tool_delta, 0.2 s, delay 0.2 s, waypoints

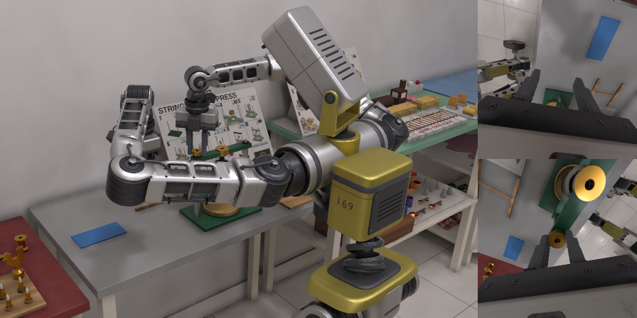R -100 622 1402, 0 100 0, 99 0 -17, 28. L -226 623 1237, 0 100 0, -61 0 79, 59. Base. Camera 854, 1 42 91, 100 -3 0

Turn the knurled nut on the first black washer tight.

R500501500500500502522 L500500500500500500500 B499500500
